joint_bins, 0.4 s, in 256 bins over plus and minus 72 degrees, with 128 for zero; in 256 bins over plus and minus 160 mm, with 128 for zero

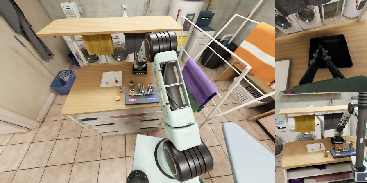R joints -23 52 -4 83 2 5 2, 740 258 48, 62 19 -76, 31 -95 0, 6. Torso joints 367. Camera -6 146 645, 60 9 -80, 15 -99 0

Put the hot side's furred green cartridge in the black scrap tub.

128 128 128 128 128 128 128 44 128
